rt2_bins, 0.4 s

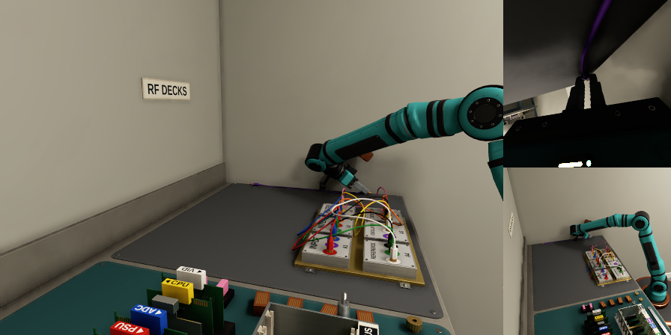R 543 -514 20, -72 -39 -57, 39 -91 13, 11. Base. Camera 520 740 342, 35 -92 -19, -93 -35 -1

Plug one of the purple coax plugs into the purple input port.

0 130 146 182 134 116 155 254 128 128 128
